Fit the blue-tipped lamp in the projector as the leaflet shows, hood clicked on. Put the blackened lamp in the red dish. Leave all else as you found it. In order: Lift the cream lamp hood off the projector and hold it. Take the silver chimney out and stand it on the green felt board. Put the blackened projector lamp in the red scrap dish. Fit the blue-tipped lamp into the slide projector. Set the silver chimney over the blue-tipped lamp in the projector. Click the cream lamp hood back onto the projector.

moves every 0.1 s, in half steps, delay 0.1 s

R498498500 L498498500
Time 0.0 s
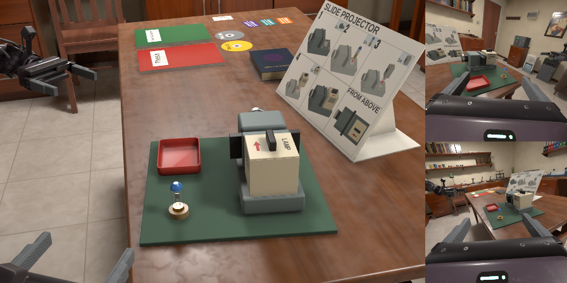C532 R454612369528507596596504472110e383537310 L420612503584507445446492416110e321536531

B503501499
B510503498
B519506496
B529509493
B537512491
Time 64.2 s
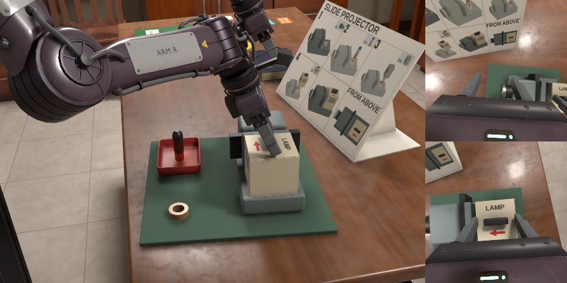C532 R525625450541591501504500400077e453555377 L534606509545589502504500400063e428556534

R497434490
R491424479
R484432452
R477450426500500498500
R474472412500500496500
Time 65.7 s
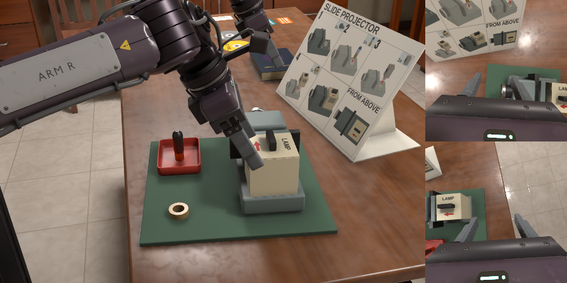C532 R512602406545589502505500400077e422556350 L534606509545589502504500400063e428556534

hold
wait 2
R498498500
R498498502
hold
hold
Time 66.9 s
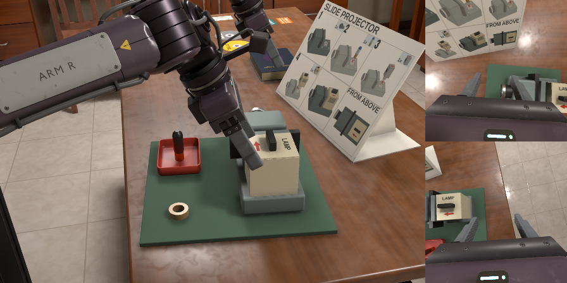C532 R512602407545589502504500400077e422556350 L534606509545589502504500400063e428556534

hold
hold
hold
hold
hold
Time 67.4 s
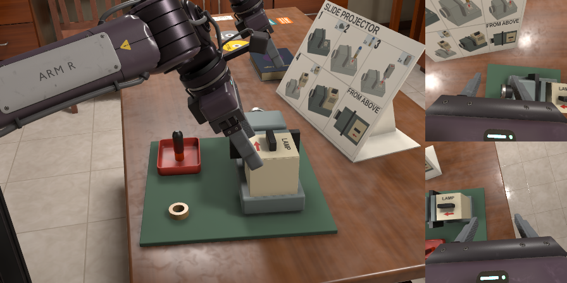C532 R512602407545589502504500400077e422556350 L534606509545589502504500400063e428556534

done
